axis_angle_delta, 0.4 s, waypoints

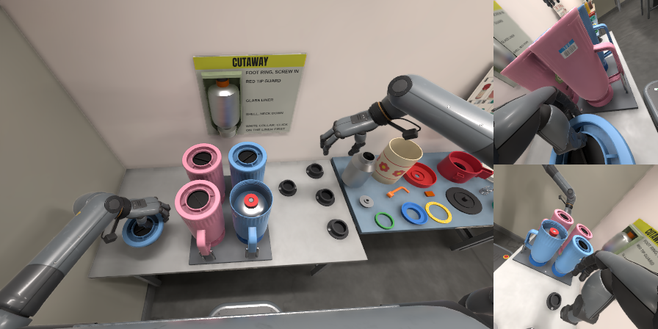R 544 -313 378, 0 0 -100, 20 98 0, 60, tips 17 8 124, 27 85 125, 6 85 125, -13 40 67. L 434 294 162, -2 1 -100, -51 86 2, 30, tips 17 -23 124, 25 -68 124, 6 -70 124, -13 -40 58. Base. Camera 125 -4 870, 61 -3 -79, -5 -100 0

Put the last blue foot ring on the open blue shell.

right position: 0.0 0.0 0.0; gripper: 6.0; thumb: 0.0 0.0 0.0; index: 0.0 0.0 0.0; middle: 0.0 0.0 0.0; ring: 0.0 0.0 0.0
left position: 3.5 -1.1 9.4; rotation: 0.35 0.90 0.25 1.9; gripper: 1.5; thumb: 0.2 -2.1 -0.5; index: -0.1 1.0 -0.3; middle: 0.0 1.0 -0.3; ring: 0.0 -0.2 -0.2
